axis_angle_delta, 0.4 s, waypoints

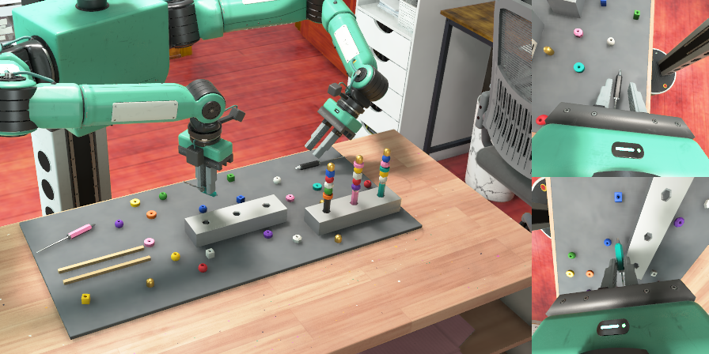R 559 -72 104, -1 4 -100, 98 17 0, 14. L 558 280 59, -21 -64 -74, -95 31 1, 30. Camera 1613 -985 1035, -58 60 -54, 70 71 4

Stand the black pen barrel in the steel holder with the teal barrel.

right position: 2.9 4.5 2.6; rotation: -0.80 -0.24 0.56 25.4; gripper: 1.1
left position: 0.0 0.0 0.0
